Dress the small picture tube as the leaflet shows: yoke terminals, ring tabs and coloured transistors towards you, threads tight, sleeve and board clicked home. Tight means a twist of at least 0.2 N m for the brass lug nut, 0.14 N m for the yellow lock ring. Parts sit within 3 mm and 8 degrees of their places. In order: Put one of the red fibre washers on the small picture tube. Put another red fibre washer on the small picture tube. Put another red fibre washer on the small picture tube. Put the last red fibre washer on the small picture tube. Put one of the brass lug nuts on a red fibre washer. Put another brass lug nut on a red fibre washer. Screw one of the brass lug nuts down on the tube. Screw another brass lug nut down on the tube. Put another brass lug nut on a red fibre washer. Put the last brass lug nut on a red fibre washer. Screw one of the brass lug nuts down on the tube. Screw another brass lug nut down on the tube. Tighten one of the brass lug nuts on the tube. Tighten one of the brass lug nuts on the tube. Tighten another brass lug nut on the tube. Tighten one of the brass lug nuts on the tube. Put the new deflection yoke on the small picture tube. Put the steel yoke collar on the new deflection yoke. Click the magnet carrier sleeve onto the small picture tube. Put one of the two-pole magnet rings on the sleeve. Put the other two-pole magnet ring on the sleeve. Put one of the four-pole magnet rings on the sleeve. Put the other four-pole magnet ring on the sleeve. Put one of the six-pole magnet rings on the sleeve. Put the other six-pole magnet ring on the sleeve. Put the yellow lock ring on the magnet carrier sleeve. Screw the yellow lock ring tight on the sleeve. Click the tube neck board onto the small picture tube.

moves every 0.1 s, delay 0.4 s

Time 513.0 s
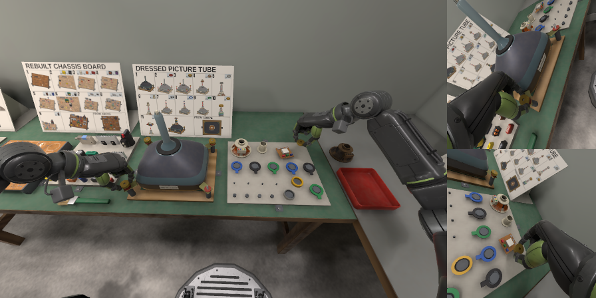C547 R568609356500600501432500573010t515529624i515564625m507544564r491541557l479540552e614588276 L425616318499600501434500425010t516471624i516436625m507455563r490457556l478458551e367558238 E502547

R450497475
R451497475
R451497475
R450497475
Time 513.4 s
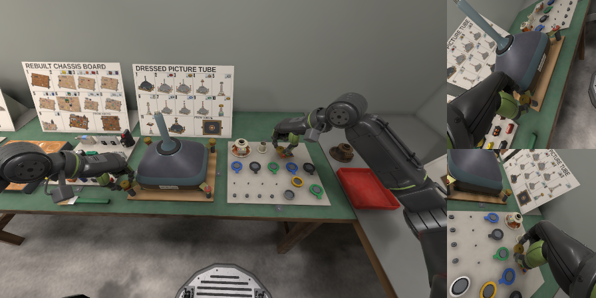C547 R543608344500600500431500573010t515529624i515564625m507545563r490542556l478542551e608592281 L425616318499600501434500425010t516471624i516436625m507455563r490457556l478458551e367558238 E502547

R450497475
R451497475
R453497477 Lt501486496
R457497478
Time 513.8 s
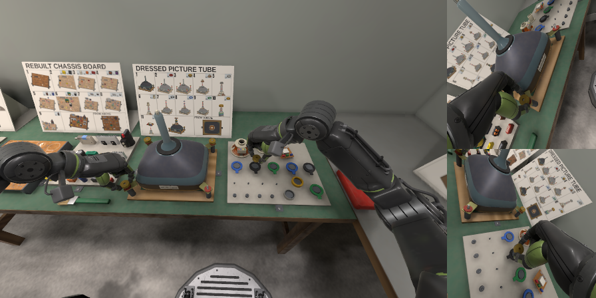C547 R524607335500600500431500573010t515529624i515564625m507545563r490543556l478542550e600595287 L425616318499600501434500425010t516471624i516436625m507455563r490457556l478458551e367558238 E502547

R465499481
R473502486
R482505491
R490506494
